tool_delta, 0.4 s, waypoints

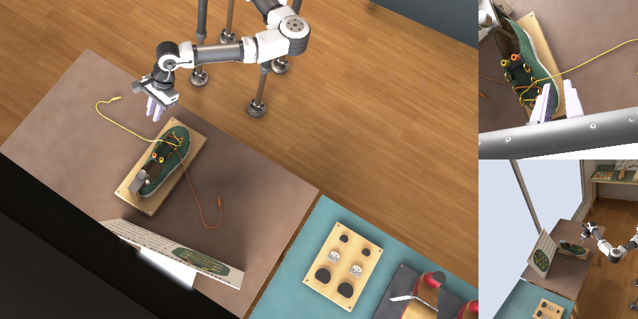R -145 1540 713, -23 90 -38, -72 11 68, 18. Base. Camera 1699, 7 93 35, 100 -8 0

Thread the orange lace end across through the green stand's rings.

R506356508522514464512 B500500500
